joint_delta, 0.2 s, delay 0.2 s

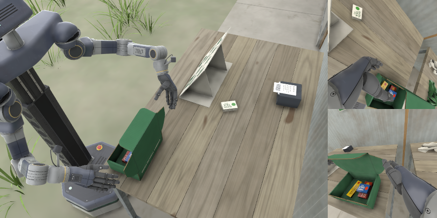R joints 73 21 -52 112 61 -84 19, 450 -194 999, 2 72 -69, 100 -6 -2, 29, tips 55 104 74, 27 143 97, 5 153 102, -18 145 97, -40 121 88. L joints 59 63 -68 84 84 -72 84, 566 204 1035, 7 -92 -39, -60 -35 72, 92, tips 15 7 124, 21 -100 125, 4 -101 125, -12 -101 122, -27 -97 106. Torso joints 617. Base. Camera 968 -483 1922, -34 55 -76, 90 43 -9

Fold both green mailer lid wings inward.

R414594510461492502742499t501500500i500500500m500500500r500500500l500502497 L500500500500500500500501t500501500i500500500m500500500r500500500l499497498 B500500500
